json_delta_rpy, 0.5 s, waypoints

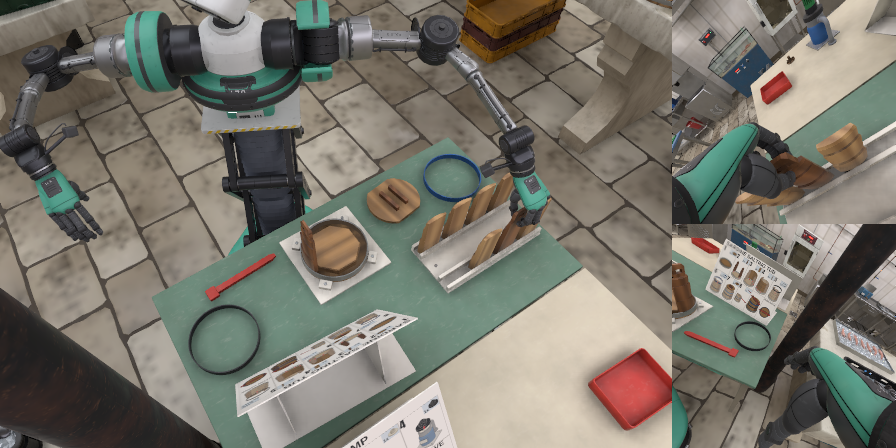R 371 -369 300, -7 15 -99, 91 42 0, 96, tips 15 -12 123, 21 106 124, 4 106 125, -13 107 122, -28 104 102. L 386 702 180, -3 -2 -100, -87 -49 4, 12, tips 15 -34 125, 23 -62 125, 6 -60 125, -10 -40 66, -21 -39 59. Base. Camera 1087 218 1287, -54 0 -84, 6 100 -3

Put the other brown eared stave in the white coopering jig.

{"right": {"position": {"x": -0.2, "y": -0.2, "z": -0.1}, "thumb": {"thumb_x": 0.0, "thumb_y": 0.1, "thumb_z": 0.0}}, "left": {"position": {"x": 0.1, "y": 0.0, "z": -2.3}, "rotation": {"roll": 0.0, "pitch": -0.1, "yaw": 0.0}, "grip": 0.00, "thumb": {"thumb_x": 1.0, "thumb_y": -7.6, "thumb_z": -1.5}, "index": {"index_x": 0.2, "index_y": 4.6, "index_z": -0.6}, "middle": {"middle_x": 0.1, "middle_y": 5.2, "middle_z": -1.3}, "ring": {"ring_x": -0.2, "ring_y": -0.3, "ring_z": -0.8}, "little": {"little_x": 0.3, "little_y": 0.0, "little_z": 0.1}}, "base": {"forward": 0.0, "left": -0.1, "turn_left": 0.0}}
